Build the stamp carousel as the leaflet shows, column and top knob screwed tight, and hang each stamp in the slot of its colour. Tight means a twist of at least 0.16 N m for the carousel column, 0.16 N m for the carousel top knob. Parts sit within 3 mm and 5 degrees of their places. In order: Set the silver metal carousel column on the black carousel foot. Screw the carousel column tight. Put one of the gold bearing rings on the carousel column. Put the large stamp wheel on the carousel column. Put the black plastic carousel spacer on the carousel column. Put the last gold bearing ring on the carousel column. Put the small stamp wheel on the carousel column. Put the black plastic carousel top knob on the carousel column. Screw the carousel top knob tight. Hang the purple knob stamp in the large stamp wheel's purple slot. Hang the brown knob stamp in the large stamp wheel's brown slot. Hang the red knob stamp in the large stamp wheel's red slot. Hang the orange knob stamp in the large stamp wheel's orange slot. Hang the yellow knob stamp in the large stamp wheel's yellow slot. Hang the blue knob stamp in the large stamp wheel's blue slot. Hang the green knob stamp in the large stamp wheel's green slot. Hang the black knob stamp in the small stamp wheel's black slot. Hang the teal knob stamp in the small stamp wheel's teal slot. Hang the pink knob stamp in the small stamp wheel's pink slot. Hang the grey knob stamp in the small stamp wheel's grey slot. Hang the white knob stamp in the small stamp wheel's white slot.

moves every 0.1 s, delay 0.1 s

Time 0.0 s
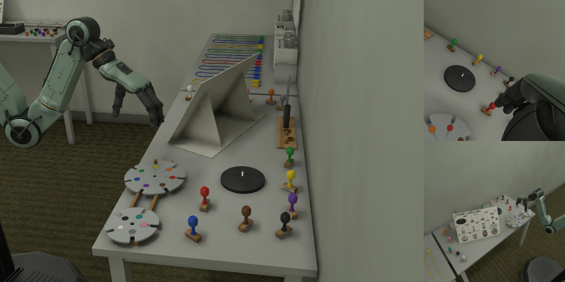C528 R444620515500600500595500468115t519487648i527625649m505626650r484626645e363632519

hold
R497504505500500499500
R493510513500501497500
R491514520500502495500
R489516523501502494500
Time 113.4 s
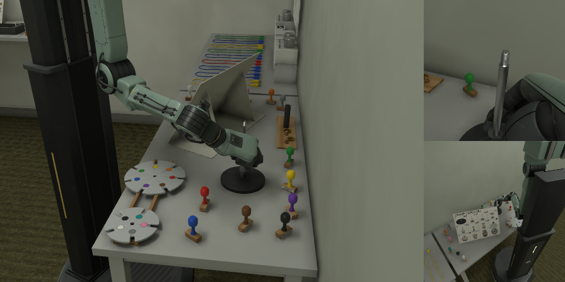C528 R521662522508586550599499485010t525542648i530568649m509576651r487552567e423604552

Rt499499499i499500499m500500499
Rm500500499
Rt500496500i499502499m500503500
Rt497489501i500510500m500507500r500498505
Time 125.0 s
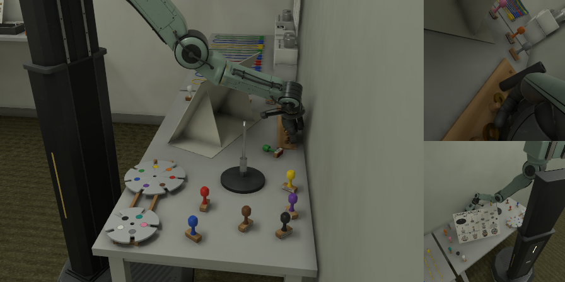C528 R571679587526597498507500600009t522535628i524575630m508552588r487548579e482585555

R500493500i500496499m500500496r500500497
R500491500t501504499i501496499m500500496r500500497
R500490500t500502499i500497499m500500496r500501497
R500488500i500498499m500501498
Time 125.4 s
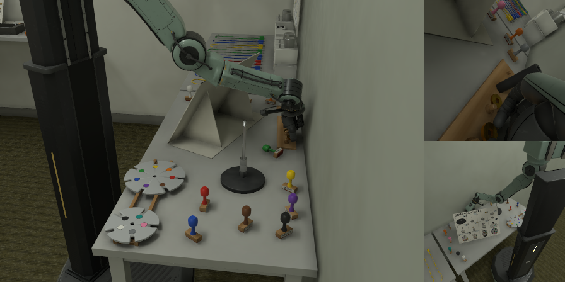C528 R571676587526597498507500600008t522536629i524574630m508552582r487549573e480586555

R500483500
R500480500m500501501r500500501
R500487500
hold
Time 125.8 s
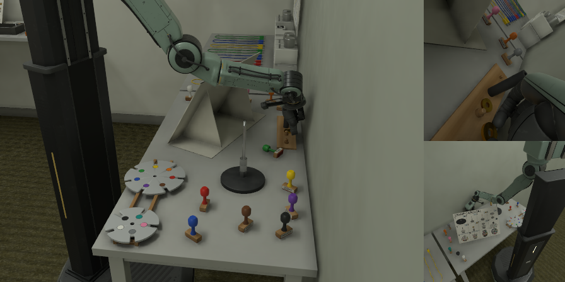C528 R571669587526596498507500600008t522536629i524574630m508553580r487549571e476588555

R500500500t500501499
hold
R500499499m500500501
R498493497500501500500
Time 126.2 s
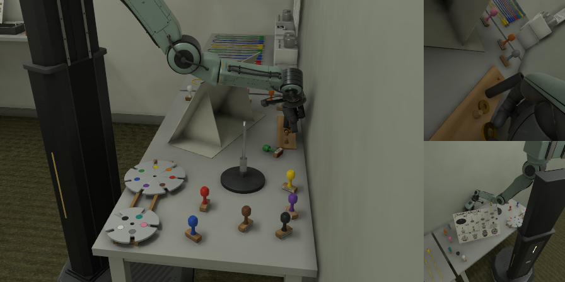C528 R571668587526597498507500600008t522536629i524574630m508553581r487549572e476589555

R495487494500503500500
R490482485500506500500
R485480476500510500500
R481478470500513500500t500502499
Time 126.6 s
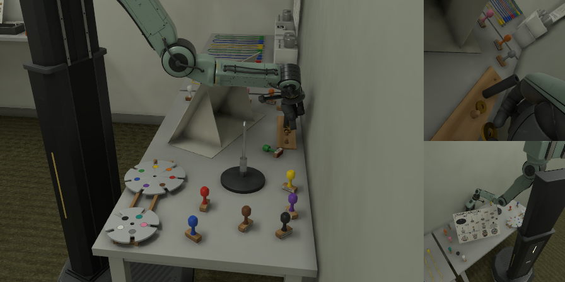C528 R569663583526597497512500599008t522536629i524574630m508553582r487549572e471592554

R478478466500514501500i500497499m500500499
R476476462500515501500m500500498r500501499
R474475458500517500500t500503499i500496499m500500497r500501498
R472474456500518500500i501495498m500500497r500501497
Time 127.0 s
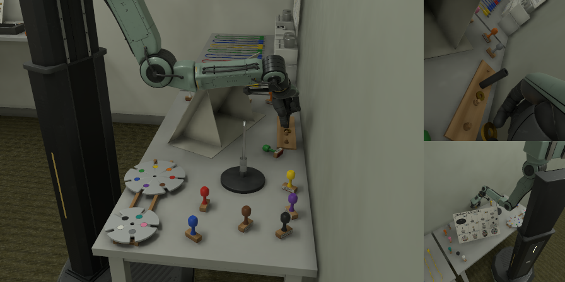C528 R560652568525597492532499595008t522536629i524574630m508553581r487550572e455599551

R472473456500519501500m500501497r500501497
R472473456499519501500t500505499i501495498
R472473455499518501500m500501498r500501498
R473473455499518501500
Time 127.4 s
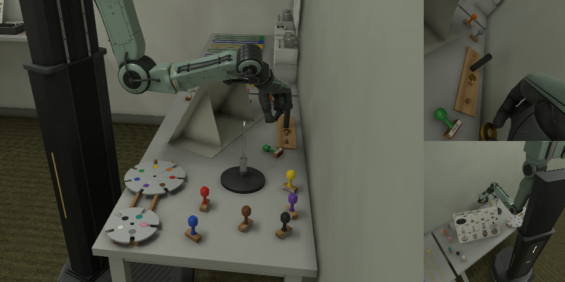C528 R547640549522597486557499582009t522536629i524574631m508554577r487551569e440602549

R473473455499519501500
R473473456500519501500
R473474456500518501500
R476479460499516501500
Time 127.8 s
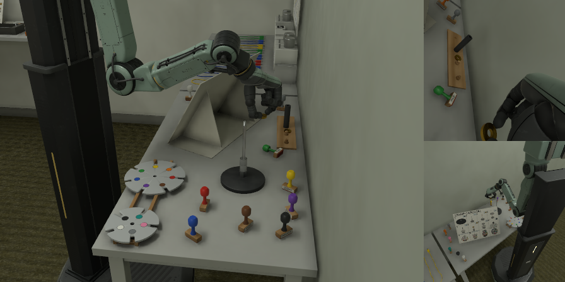C528 R535628529517597481578498563009t522536630i524574631m508554576r487552568e432604549

R480486466499514501500
R486496477499510501500
R493506488499505501500
R498509495499502500500
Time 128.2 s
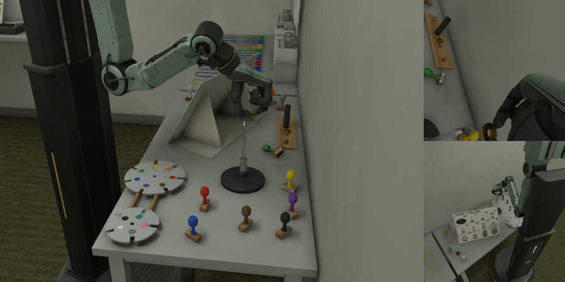C528 R526622514513597478589499546009t522536630i524574631m508554576r487552568e429604549

R500505498499501500500t501503498i501496499m500499501r500500501
Ri500497499m500499503r500499502
Rm500499504r500498503
Rm500499504r500499503
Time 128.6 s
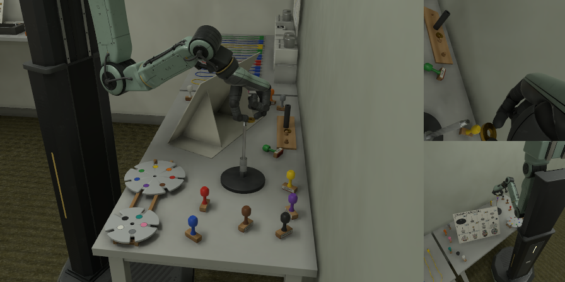C528 R526624513512597477590499544008t523536629i524574631m508554577r487551568e428604550

R498500505r500499503
R495502511
R494503515
R494503516
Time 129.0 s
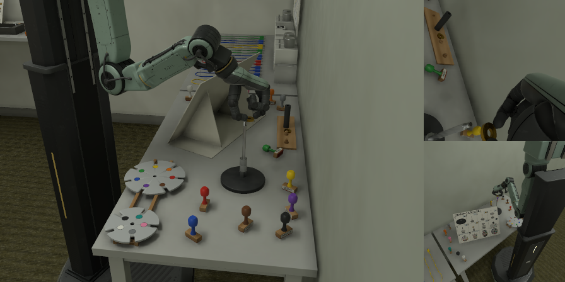C528 R525625515512597477590499544008t523536629i524574631m508553581r487550572e426604551

R495504512
R497506505
R500506500
R501505499
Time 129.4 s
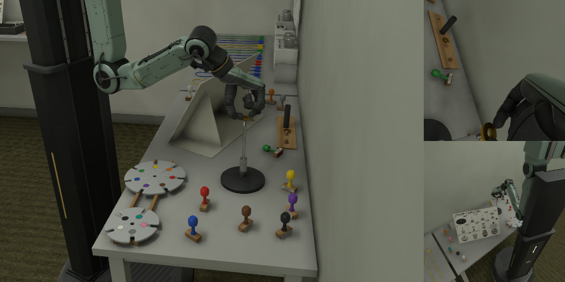C528 R522626520512596477590499544008t523536629i524574631m508553581r487550572e422604554

R500503500
R499503500
R499503500
R500504500
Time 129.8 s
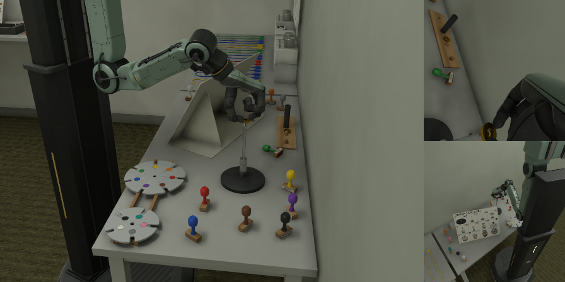C528 R523628520512597477590499544008t523536629i524574631m508553581r487550572e421604554

R501503500t500502499m500500501r500500501
hold
R500500500
hold
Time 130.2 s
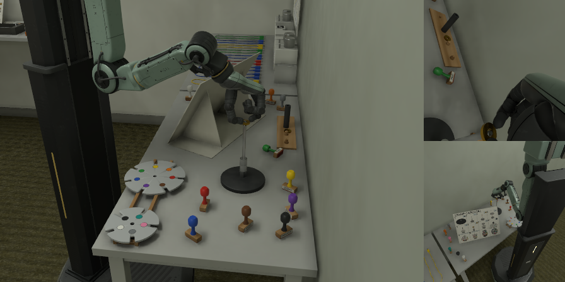C528 R523630520512596477590499544008t523536629i524574631m508553582r487550573e421604554

hold
R500501500
R500504500
R500505500
R500505500
R500504500
